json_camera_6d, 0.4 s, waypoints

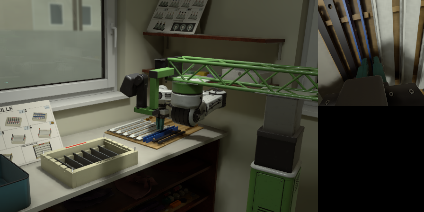R 6 133 1993, -3 97 25, -80 -17 58, 14. Base. Camera 678, 3 -97 -25
{"arm": {"position": [0.006, 0.133, 1.993], "rotation": [-0.605, 0.177, -0.776, -0.795, -0.174, 0.581], "gripper": 0.014}, "base": [0.000, 0.000, 0.000]}

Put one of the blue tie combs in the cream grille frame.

{"arm": {"position": [0.006, 0.160, 1.999], "rotation": [-0.605, 0.177, -0.776, -0.796, -0.173, 0.581], "gripper": 0.014}, "base": [0.000, 0.000, 0.000]}
